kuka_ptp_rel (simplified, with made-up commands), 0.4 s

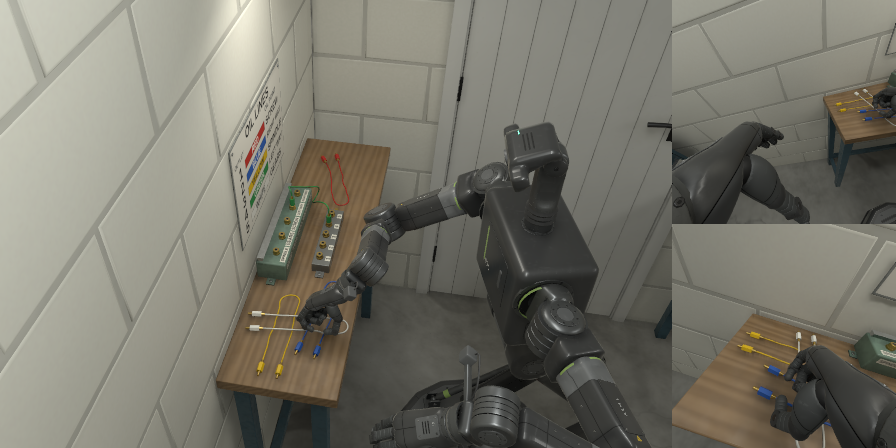R joints 56 17 -60 110 22 -96 94, 489 18 42, 10 38 -92, 94 -34 -4, 12, tips 17 28 106, 17 66 108, 7 43 74, -10 40 66, -21 39 60. L joints 99 99 -65 115 107 -77 26, 347 402 256, 0 -34 -94, -100 0 0, 96, tips 15 12 123, 21 -106 124, 4 -106 125, -13 -107 122, -28 -104 102. Torso joints 283. Base. Camera 522 955 1296, -6 -73 -69, -100 8 0

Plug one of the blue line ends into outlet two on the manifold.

R: PTP_REL {A1 -1.26, A2 -2.81, A3 -1.95, A4 -3.33, A5 -3.43, A6 0.96, A7 1.93}
R: GRIP(11.3)
L: PTP_REL {A1 -0.01, A2 0.01, A3 -0.03, A4 -0.05, A5 0.02, A6 0.02, A7 -0.07}
